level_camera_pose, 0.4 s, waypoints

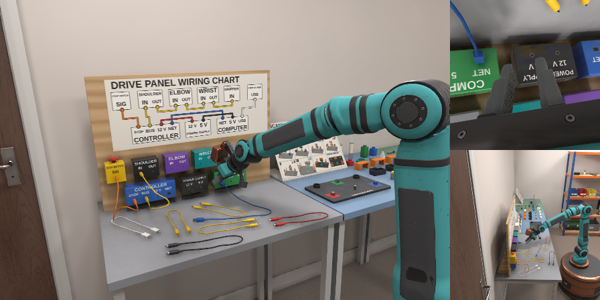R -43 416 1155, -53 66 53, -71 1 -71, 25. Camera 517, -1 24 97, 100 4 0
R489604539447566553429501429025

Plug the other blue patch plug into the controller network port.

R480603518428566522471500404025
